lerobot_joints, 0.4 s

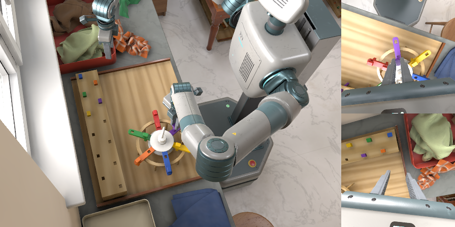R joints 114 44 -118 101 -75 76 73, 612 -274 223, 0 0 -100, -36 -93 0, 52. L joints 113 28 -119 133 93 -64 125, 425 113 163, 0 0 -100, -43 90 0, 15. Torso joints 655. Base. Camera 717 677 1465, -20 -42 -89, -95 29 7
{"right_j1.pos": 113.8, "right_j2.pos": 43.5, "right_j3.pos": -117.7, "right_j4.pos": 101.5, "right_j5.pos": -75.3, "right_j6.pos": 76.2, "right_j7.pos": 73.1, "right_grip.pos": 40, "left_j1.pos": 112.7, "left_j2.pos": 28.4, "left_j3.pos": -119.3, "left_j4.pos": 133.3, "left_j5.pos": 92.8, "left_j6.pos": -63.5, "left_j7.pos": 124.9, "left_grip.pos": 12, "t1.pos": 655.0, "forward.pos": 0.0, "left.pos": 0.0, "turn_left.pos": 0.0}

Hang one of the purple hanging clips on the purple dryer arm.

{"right_j1.pos": 113.8, "right_j2.pos": 43.5, "right_j3.pos": -117.7, "right_j4.pos": 101.4, "right_j5.pos": -75.2, "right_j6.pos": 76.2, "right_j7.pos": 73.0, "right_grip.pos": 40, "left_j1.pos": 109.3, "left_j2.pos": 27.7, "left_j3.pos": -121.0, "left_j4.pos": 133.0, "left_j5.pos": 88.1, "left_j6.pos": -62.6, "left_j7.pos": 126.8, "left_grip.pos": 0, "t1.pos": 655.0, "forward.pos": 0.0, "left.pos": 0.0, "turn_left.pos": 0.0}
